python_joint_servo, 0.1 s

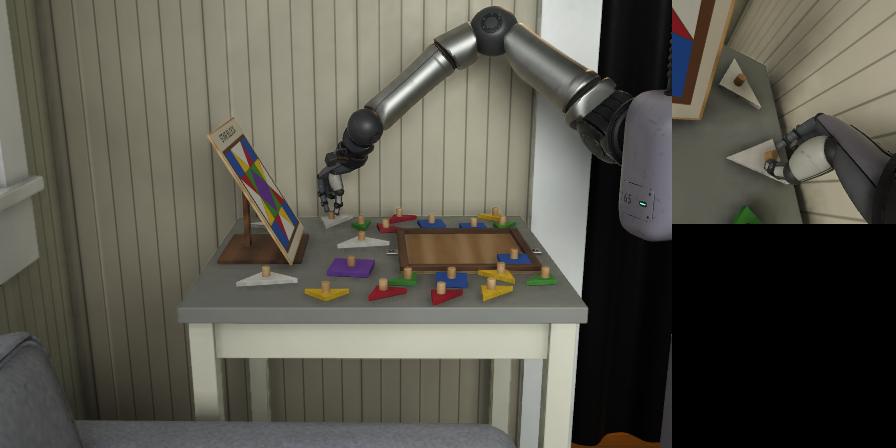R joints 143 36 -8 89 -82 -38 94, 515 -458 31, 0 1 -100, 44 -90 0, 10, tips 13 23 104, 12 55 105, 6 37 63, -9 34 55. Torso joints 604. Base. Camera 799 1001 406, -19 -95 -27, -98 20 -2
arm.servo_j([2.497, 0.623, -0.137, 1.560, -1.436, -0.669, 1.647])
arm.gripper.move(0.010)
arm.move_thumb(0.013, 0.023, 0.104)
arm.move_index(0.012, 0.055, 0.105)
arm.move_middle(0.006, 0.037, 0.063)
arm.move_ring(-0.009, 0.034, 0.055)
torso.move(0.604)
base.move(0.000, 0.000, 0.000)

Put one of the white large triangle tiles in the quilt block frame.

arm.servo_j([2.474, 0.618, -0.139, 1.559, -1.449, -0.650, 1.673])
arm.gripper.move(0.005)
arm.move_thumb(0.013, 0.026, 0.104)
arm.move_index(0.014, 0.050, 0.105)
